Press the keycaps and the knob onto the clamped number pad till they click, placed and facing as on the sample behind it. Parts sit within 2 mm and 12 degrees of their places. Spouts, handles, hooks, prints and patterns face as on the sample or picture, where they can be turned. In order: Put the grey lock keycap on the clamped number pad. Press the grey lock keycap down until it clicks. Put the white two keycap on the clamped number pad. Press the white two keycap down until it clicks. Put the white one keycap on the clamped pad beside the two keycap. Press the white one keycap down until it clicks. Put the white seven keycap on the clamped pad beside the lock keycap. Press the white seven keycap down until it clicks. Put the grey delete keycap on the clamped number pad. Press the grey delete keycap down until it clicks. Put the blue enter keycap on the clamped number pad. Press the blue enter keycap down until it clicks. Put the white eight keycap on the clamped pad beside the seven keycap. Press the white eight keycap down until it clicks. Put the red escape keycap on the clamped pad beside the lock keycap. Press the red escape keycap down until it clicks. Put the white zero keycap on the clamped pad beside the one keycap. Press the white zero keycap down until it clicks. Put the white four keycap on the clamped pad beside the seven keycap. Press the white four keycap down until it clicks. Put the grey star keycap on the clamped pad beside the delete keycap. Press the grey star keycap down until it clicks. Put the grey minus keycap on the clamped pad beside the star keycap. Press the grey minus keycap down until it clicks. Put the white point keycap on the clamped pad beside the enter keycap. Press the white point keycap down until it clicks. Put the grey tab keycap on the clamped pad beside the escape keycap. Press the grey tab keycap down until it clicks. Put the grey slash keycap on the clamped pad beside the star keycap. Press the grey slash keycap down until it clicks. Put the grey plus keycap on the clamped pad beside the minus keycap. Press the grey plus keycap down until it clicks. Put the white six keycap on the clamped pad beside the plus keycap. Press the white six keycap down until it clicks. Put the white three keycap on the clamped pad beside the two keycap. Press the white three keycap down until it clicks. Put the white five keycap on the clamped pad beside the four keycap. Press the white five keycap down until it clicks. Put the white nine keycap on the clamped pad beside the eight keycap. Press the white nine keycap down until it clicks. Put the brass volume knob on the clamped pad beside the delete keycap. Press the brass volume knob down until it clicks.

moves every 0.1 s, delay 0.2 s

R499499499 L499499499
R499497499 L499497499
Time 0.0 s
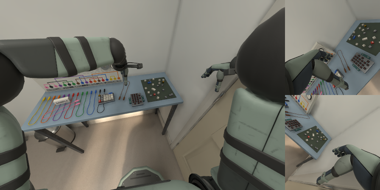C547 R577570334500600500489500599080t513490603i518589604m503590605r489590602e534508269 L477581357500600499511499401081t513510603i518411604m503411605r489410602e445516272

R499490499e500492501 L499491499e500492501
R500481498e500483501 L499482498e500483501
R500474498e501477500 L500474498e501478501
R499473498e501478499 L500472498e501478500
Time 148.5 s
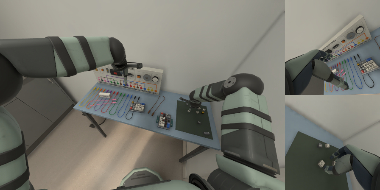C547 R598658358500600500579500562015t512520605i512559605m505537562r492534555e578552304 L476581356500600499511499401081t513510603i518411604m503411605r489410602e445516272

hold
R499507500500502500500
R498515501500504500500
R498518500
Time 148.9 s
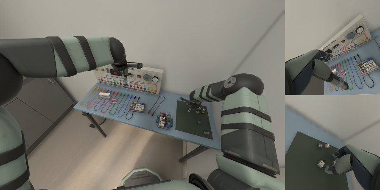C547 R598659359500600500579500561015t512520605i512559605m505537562r492534555e578553305 L476581357500600499511499401081t513510603i518411604m503411605r489410602e445516272

R498515500
R499510499
R499505498
hold
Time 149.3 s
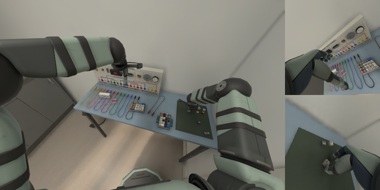C547 R598666359500600500581500559015t512520605i512559605m505537562r492534555e576558307 L476581356500600499511499401081t513510603i518411604m503411605r489410602e445516271

hold
R500499499
hold
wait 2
Rt500505500i500496500
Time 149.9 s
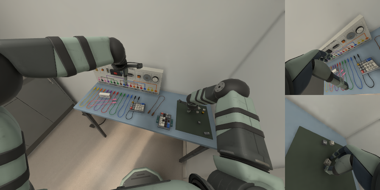C547 R598666359500600500581500559015t512520605i512559605m505537562r492534555e576559307 L476581356500600499511499401081t513510603i518411604m503411605r489410602e445516272

Rt500506500i500494500
Rt500506500
R499499499t500506500i501494500
Rt500506500i501494500
Rt500502499i500498499
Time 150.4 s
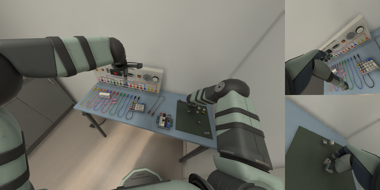C547 R598666359500600500581500559007t512525605i513554606m505537562r492534555e576559307 L476581356500600499511499401081t513510603i518411604m503411605r489410602e445516272

Rt501505498i501495498m500500499r500500499
Rm500500497r500500498
R499493499t501507499i501494499
R499482499t500507499m500500497r500500498
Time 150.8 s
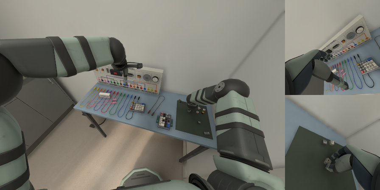C547 R598666359500600500581500559005t513527605i513552605m505537561r492534554e576559307 L476581356500600499511499401081t513510603i518411604m503411605r489410602e445516272

R498475498
R496476496500499500500
R489481492500497500500t501506498m500500499r500501498
R480486487500494500500
